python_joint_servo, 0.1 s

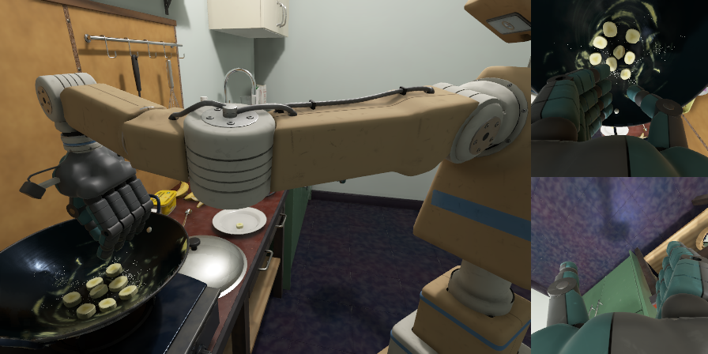R joints 52 15 59 16 -108 -82, 661 -242 846, 0 0 -100, 0 100 0, 156, tips 0 -96 181, 43 93 184, 14 93 184, -14 93 184, -43 93 184. L joints 13 87 64 -94 98 18, 391 738 996, 3 -4 -100, 76 65 0, 29, tips 0 28 180, 43 -26 184, 14 -26 184, -14 -26 184, -43 -26 184. Torso joints 484. Camera -201 728 1317, 79 -48 -37, -52 -86 0
right.servo_j([0.916, 0.253, 1.029, 0.285, -1.891, -1.433])
right.gripper.move(0.156)
right.move_thumb(0.000, -0.096, 0.181)
right.move_index(0.043, 0.093, 0.184)
right.move_middle(0.014, 0.093, 0.184)
right.move_ring(-0.014, 0.093, 0.184)
right.move_little(-0.043, 0.093, 0.184)
left.servo_j([0.234, 1.523, 1.114, -1.649, 1.713, 0.316])
left.gripper.move(0.029)
left.move_thumb(0.000, 0.028, 0.180)
left.move_index(0.043, -0.026, 0.184)
left.move_middle(0.014, -0.026, 0.184)
left.move_ring(-0.014, -0.026, 0.184)
left.move_little(-0.043, -0.026, 0.184)
torso.move(0.484)

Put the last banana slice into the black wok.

right.servo_j([0.916, 0.253, 1.029, 0.285, -1.892, -1.432])
left.servo_j([0.368, 1.500, 1.130, -1.679, 1.813, 0.500])
left.move_index(0.043, -0.025, 0.184)
left.move_middle(0.014, -0.025, 0.183)
left.move_ring(-0.014, -0.025, 0.183)
left.move_little(-0.043, -0.025, 0.183)
